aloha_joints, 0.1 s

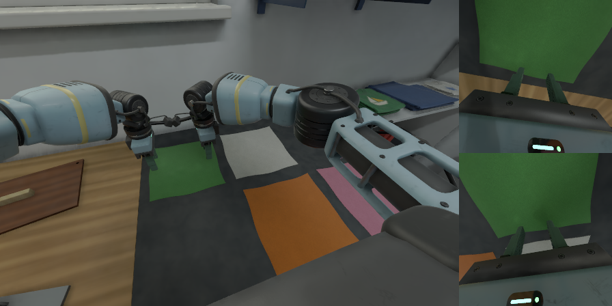R joints 117 10 -101 56 -82 82 136, 627 -83 56, -1 0 -100, 100 -1 -1, 45. L joints 128 7 -126 57 -60 70 129, 631 103 58, -1 1 -100, -100 1 1, 46. Torso joints 414. Base. Head -18 45. Camera 187 -25 483, 67 -22 -71, -31 -95 0
[2.230, 0.128, -2.192, 0.988, -1.046, 1.228, 2.256, 0.42, 2.041, 0.170, -1.769, 0.976, -1.438, 1.427, 2.374, 0.41, 0.414, 0.000, 0.000, 0.000, -0.315, 0.788]

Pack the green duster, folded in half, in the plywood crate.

[2.212, 0.120, -2.193, 0.964, -1.048, 1.224, 2.245, 0.42, 2.029, 0.165, -1.772, 0.963, -1.443, 1.418, 2.367, 0.41, 0.414, 0.000, 0.000, 0.000, -0.315, 0.788]
